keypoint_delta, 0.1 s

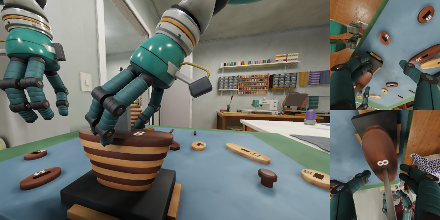R -68 44 185, -53 84 12, -37 -10 -92, 64, tips 0 -41 145, 12 41 147, -12 40 147. L -234 21 228, 16 99 2, -35 3 94, 65, tips 0 42 146, 12 -40 146, -12 -40 147. Base. Head 0 5. Camera 1035, 0 9 100, 100 0 0

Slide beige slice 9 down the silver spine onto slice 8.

R531479492501501496505503504t500500500i500500500m500500500 L495511523492499495517498528t500496500i500503500m500503499 B500500500 E500501
